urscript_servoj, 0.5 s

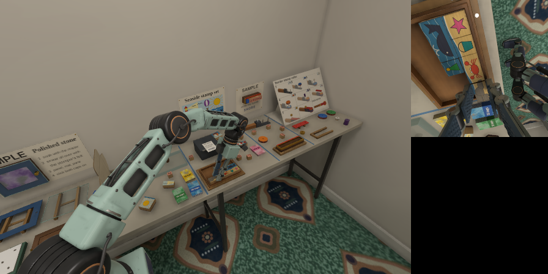R joints 51 71 -24 52 33 85 17, 356 -467 846, 0 41 -91, -100 1 0, 27. Torso joints 379. Base. Camera -216 -201 1519, 76 -30 -58, -44 -89 -11
servoj([0.8875, 1.2367, -0.4116, 0.9052, 0.5766, 1.4763, 0.2891])
rq_move(206)
set_torso([0.379])
set_base([0.000, 0.000, 0.0000])

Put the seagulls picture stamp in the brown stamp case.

servoj([0.8863, 1.2297, -0.4121, 0.9106, 0.5750, 1.4782, 0.2891])
rq_move(178)
set_base([0.000, 0.000, -0.0001])
